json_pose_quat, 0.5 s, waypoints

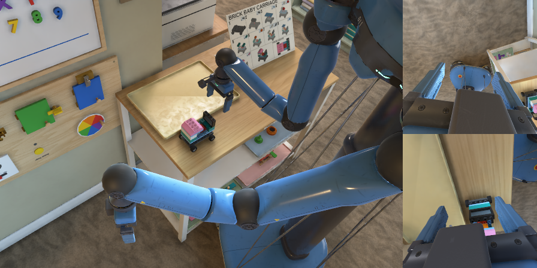R 273 -412 153, 0 0 -100, -48 88 0, 94. L 635 111 271, 0 0 -100, 0 -100 0, 94. Base. Camera 568 489 1155, -16 -59 -79, -98 15 8
{"right": {"position": [0.273, -0.412, 0.153], "rotation": [0.000, 0.250, -0.968, 0.001], "gripper": 0.094}, "left": {"position": [0.635, 0.111, 0.271], "rotation": [0.000, -1.000, 0.000, 0.000], "gripper": 0.094}, "base": [0.000, 0.000, 0.000]}

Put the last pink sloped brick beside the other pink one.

{"done": true}
